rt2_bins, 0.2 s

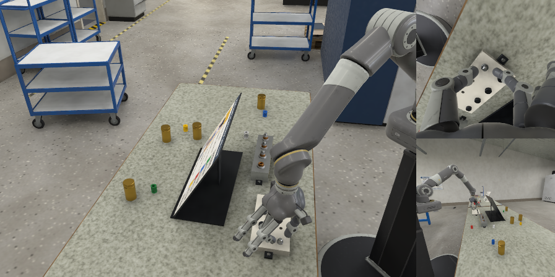R 669 19 56, 0 0 -100, 100 -10 0, 30, tips 0 -28 175, 30 124 157, 0 26 178, -30 125 157. Base. Camera 1185 576 854, -39 -75 -54, -88 47 -2

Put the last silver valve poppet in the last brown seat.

0 128 128 122 128 128 128 204 128 128 128 128 128 128 128 128 128 128 128 128 128 128 128
